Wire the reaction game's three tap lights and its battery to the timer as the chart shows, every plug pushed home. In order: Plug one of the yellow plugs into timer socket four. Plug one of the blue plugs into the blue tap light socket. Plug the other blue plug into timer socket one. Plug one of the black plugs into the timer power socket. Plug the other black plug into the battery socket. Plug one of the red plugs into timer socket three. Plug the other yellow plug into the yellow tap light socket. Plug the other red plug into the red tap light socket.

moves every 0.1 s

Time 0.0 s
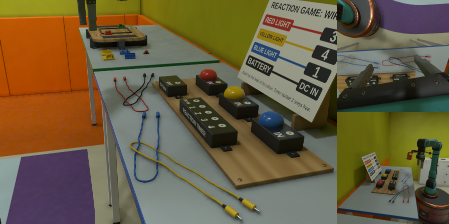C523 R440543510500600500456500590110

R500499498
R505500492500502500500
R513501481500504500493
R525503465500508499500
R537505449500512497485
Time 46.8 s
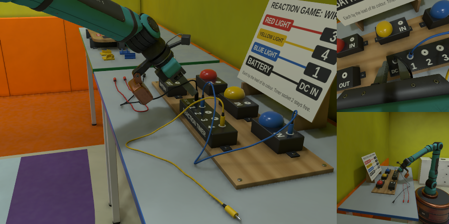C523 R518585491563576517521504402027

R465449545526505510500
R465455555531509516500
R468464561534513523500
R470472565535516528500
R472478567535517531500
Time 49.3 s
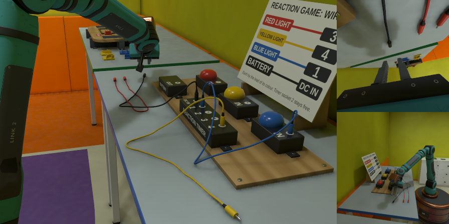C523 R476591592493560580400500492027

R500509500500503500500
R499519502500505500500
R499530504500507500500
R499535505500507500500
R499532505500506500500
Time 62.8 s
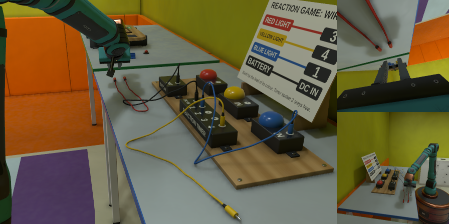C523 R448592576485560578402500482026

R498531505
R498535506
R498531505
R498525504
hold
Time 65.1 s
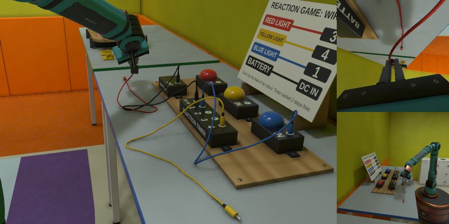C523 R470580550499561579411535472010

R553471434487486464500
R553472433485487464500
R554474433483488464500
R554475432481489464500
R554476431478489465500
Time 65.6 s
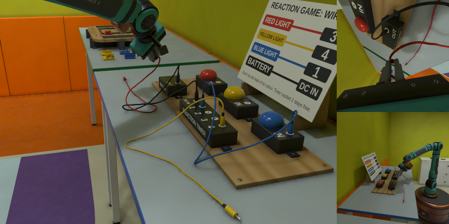C523 R491570526517571569442563449010

R555477430476490466500
R555479429474491468500
R555481429473492469500
R554485428470492470500
R554488427468493471500
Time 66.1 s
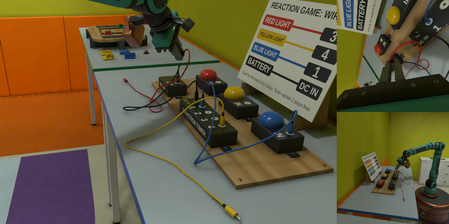C523 R509563502538577551474562426010

R552493425466494474500
R551499424465495477500
R546512422465497482500
R539526424466498486500
R524543433470499493500
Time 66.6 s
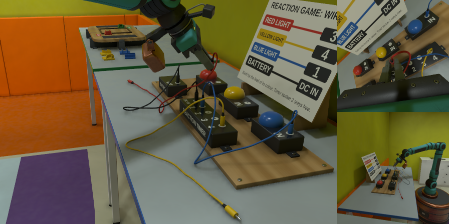C523 R530564472561577519498525403010

R509555446475499498500
R496556464482499503500
R490549478488499504500
R491532489
R494517495
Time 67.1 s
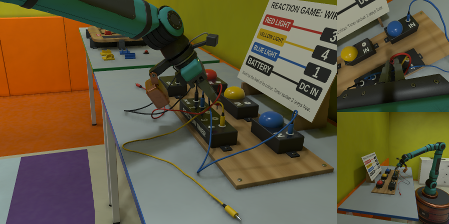C523 R531583457561579501500501400010

hold
R498501499499500501500
hold
hold
hold
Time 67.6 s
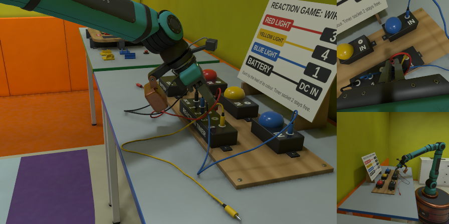C523 R531585457560580500500500400010

R500503499
R501506499
R501508499
R501508499
R500506499
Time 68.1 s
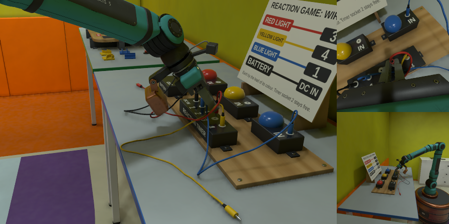C523 R531587457560580500500500400010

R499505499
R499504500
R499504500
R500504500
hold
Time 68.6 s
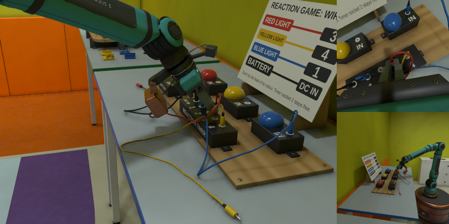C523 R531589457560580500500500400010

hold
R501501499
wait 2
R500504499
R500506499
R500509499
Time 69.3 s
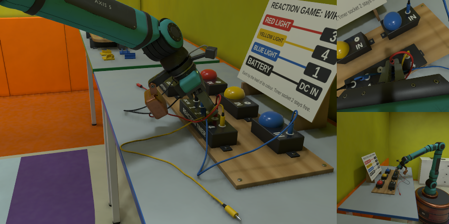C523 R531589457560580500500500400010

R500509499
R500509499
hold
R500508499
hold
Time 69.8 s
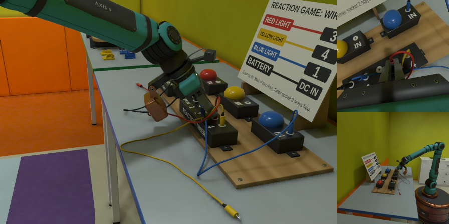C523 R531591457560580500500500400010

hold
R500502499
R500499499
R500498499
R500497499
hold
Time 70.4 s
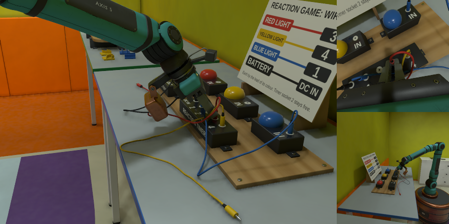C523 R531591457559580500500500400010

hold
hold
R499499499
hold
hold
R499499499500500500500
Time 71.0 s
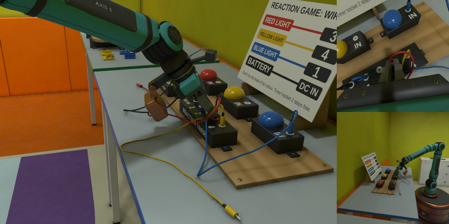C523 R531591457560580500500500400010

R499498499500500500516
R500498499
hold
hold
hold
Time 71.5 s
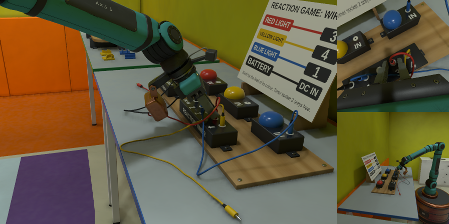C523 R531591457560580500500500400026

hold
hold
hold
R494487499502499498500
R487473498504499496500
R479453492509502493500
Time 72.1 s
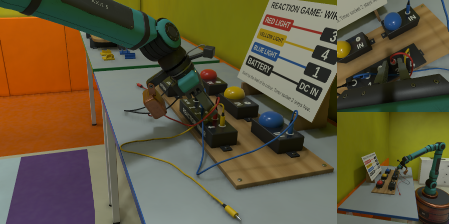C523 R529587457561579502500502400026

R473441485514508491500
R475442477521518491500
R479450471526527493500
R485464468530534495500
R490475466531538497500
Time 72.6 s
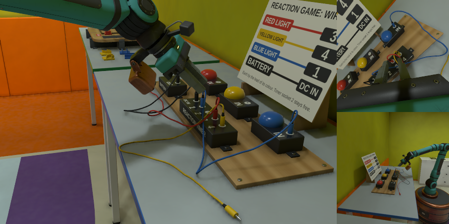C523 R521568447570572505474531409026

R494484466531539497500
R496490466531540497500
R498494466531540497500
R499496466531540496500
R500498466530540496500
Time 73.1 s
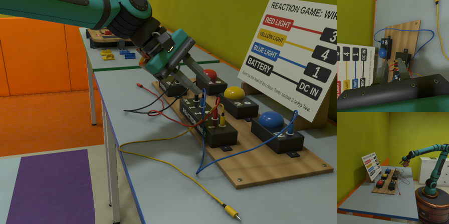C523 R520565435572569496438563453026

R501501466530541495500
R501502466530541494500
R501503466530541493500
R501504466530540492500
R502505466529540492500
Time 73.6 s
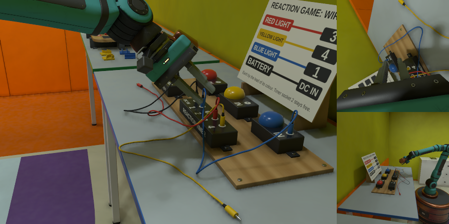C523 R521566422572567485435574517026

R502506467529540491500
R502507467528541490500
R502508467528541488500
R502509467527541487500
R503509467527541486500
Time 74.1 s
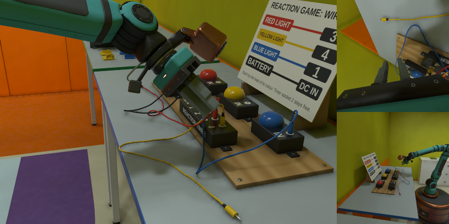C523 R522569411570566473464565567026

R503509468527540485500
R503510468526540484500
R502511468525540483500
R503512468524541482500
R503513468524541481500
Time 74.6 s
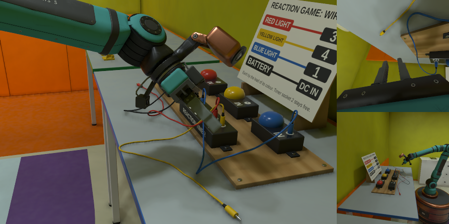C523 R524574399565565460518538591026

R504514466523541480500
R504517464522540480500
R505524461518539481500
R506531460514536485500
R506535466508528491500
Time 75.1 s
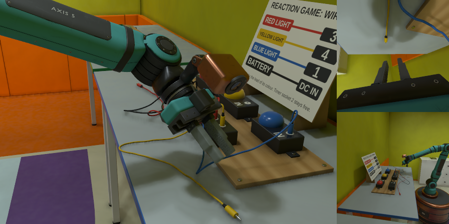C523 R526583383554563444571501570026

R505534474503518498500
R502524484
R500514492499504502500
hold
R499501499500501500500
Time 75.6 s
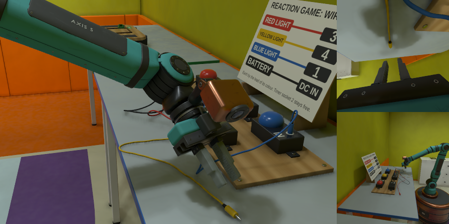C523 R527591378548563439579500561026

hold
hold
R500505499500502500500
R501512498500505500500
R502521498500508500500
R503526497500511500500
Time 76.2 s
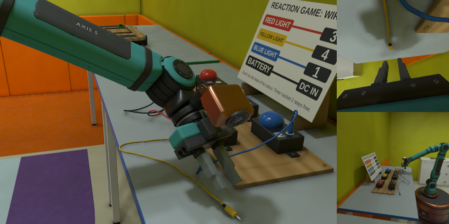C523 R528593378545563437581500558026

R503528497500510500500
R502527496
R501523497500504500500
R500517497
R500511498
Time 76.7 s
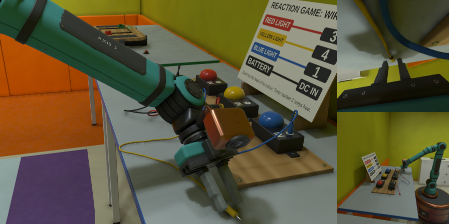C523 R529603377539563433586500551026

R500505499
hold
R499499500500500500474
hold
hold
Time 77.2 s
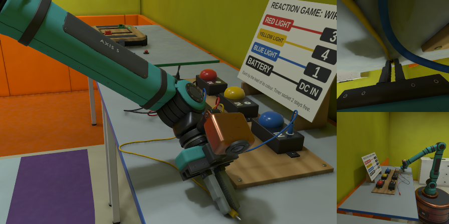C523 R529605377539563433586500550011

hold
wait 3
R500486502501499497500
R501471506502498495500
R504450514501493494500
R506435523500488496500
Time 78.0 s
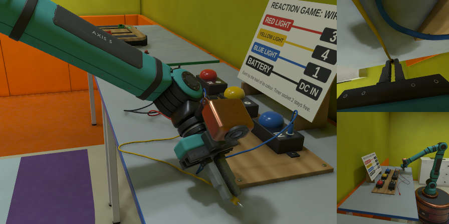C523 R530596379544562435585496553010

R509427532495481502500
R510426539490474509500
R512432543485469515500
R512439545481466520500
R513446546479464523500
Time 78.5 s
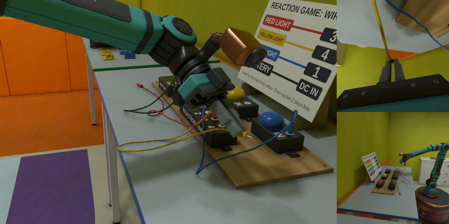C523 R534571394556561444560517578010

R513451548477464524500
R514457550476463524500
R514462552475464524500
R515467554475464524500
R515471555475464524500
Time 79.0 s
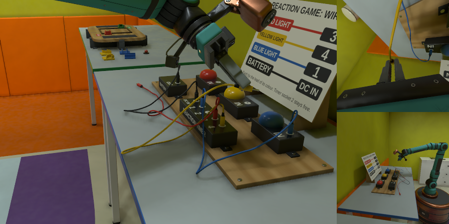C523 R539556411561563451514553584010

R515476557475464524500
R515481557474464524500
R516486558474464524500
R516491558474464524500
R516496558474464524500
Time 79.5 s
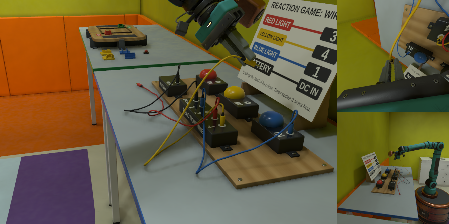C523 R545549435562567458454573550010

R516501557473465524500
R516506557473465524500
R515510556473465524500
R514515554474465524500
R514519552474465524500
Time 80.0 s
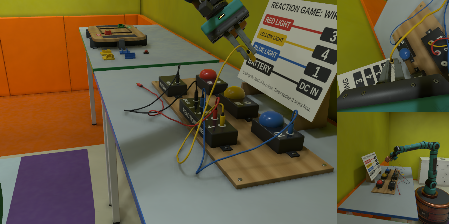C523 R551552457558572461421561495010

R514524551474465525500
R514529550474466525500
R513537549474467525500
R513545549476469524500
R512553545478474522500
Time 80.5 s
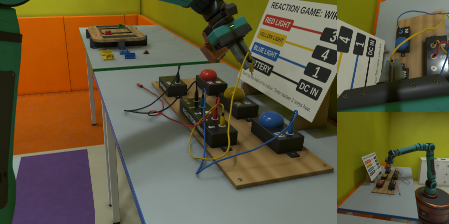C523 R556565476551576460421524443010

R510558539482479520500
R507555529486486515500
R504546518491492510500
R502530508495497506500
R501516502498499503500
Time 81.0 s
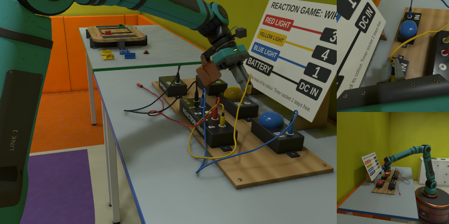C523 R559584486545577455429501430010

R500505500
hold
hold
hold
R499502499
R499505498
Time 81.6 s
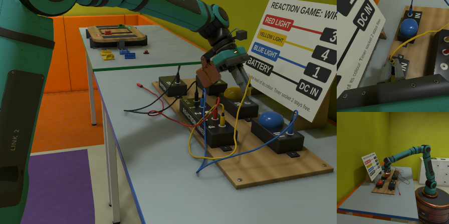C523 R559585486544578455429500430010

R499507498
R500507498
R500506499
R500505499
R500504499
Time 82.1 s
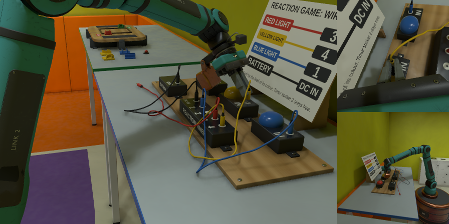C523 R559588486544578455429500430010

R500504499
hold
hold
hold
hold
R500504499
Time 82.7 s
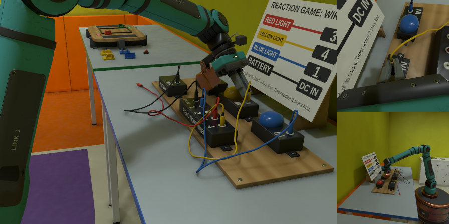C523 R559589486544577455429500430010

R500506499
R500509499
R500509499
R500509499
R500509499
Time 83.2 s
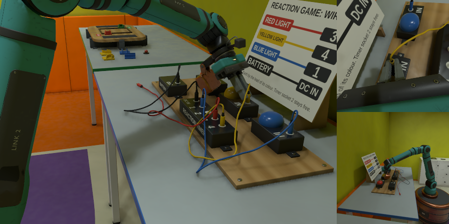C523 R559590486545577455429500430010

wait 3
R500501499
R500499499
R500497499
hold
R500496499
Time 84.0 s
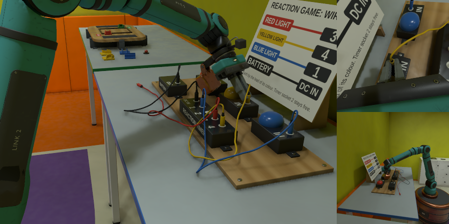C523 R559591486544578455429499430010

hold
hold
R499496499500500499516
R499497499
hold
hold
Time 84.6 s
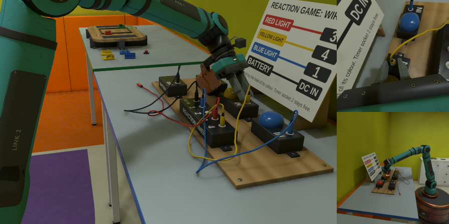C523 R559590486544577455429500430026

hold
R500499499
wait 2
R493487504
R486474512501500501500
R472459524504500503500
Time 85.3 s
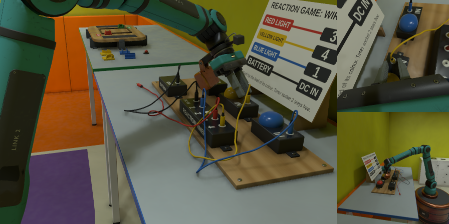C523 R557587488544578455429500430026

R461450534509501506500
R449449543515503511500
R441453549521504516500
R435461555526505520500
R431469558530506523500
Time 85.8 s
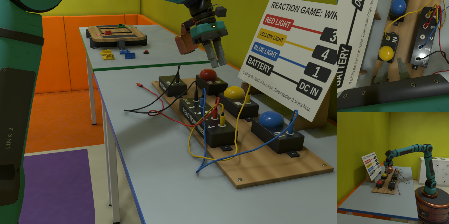C523 R539571503532590469426503432026

R428478561531506524500
R426485562532506525500
R425493562532506525500
R424500562533506525500
R425508562533506525500
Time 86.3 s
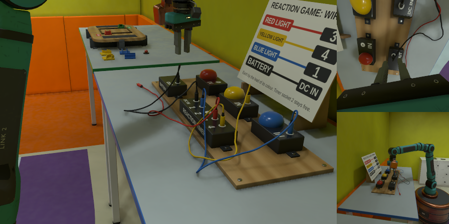C523 R509566529497599511420504441026

R427516561533506525500
R429524560532506525500
R432532557530506523500
R439542552525505519500
R447549545519504515500
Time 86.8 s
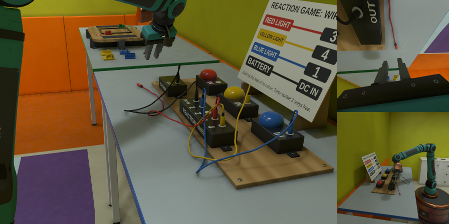C523 R483577551472584547415501447026

R460549534512503509500
R474544522
R485530512
hold
R497506501501500501500
